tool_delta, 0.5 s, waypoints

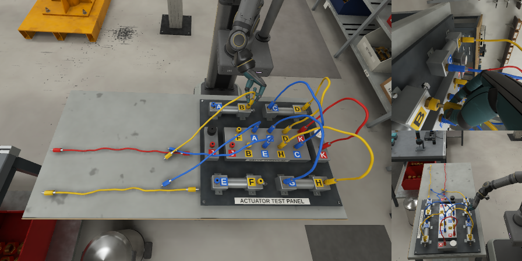R 245 564 412, -13 72 -68, 97 -6 -25, 3, tips 13 28 104, 14 48 105, 6 38 53. Base. Camera 1482, 5 89 44, 100 -5 0

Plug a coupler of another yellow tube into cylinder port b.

R505499504500500500497t503526488i505474486m500500500 B500500500
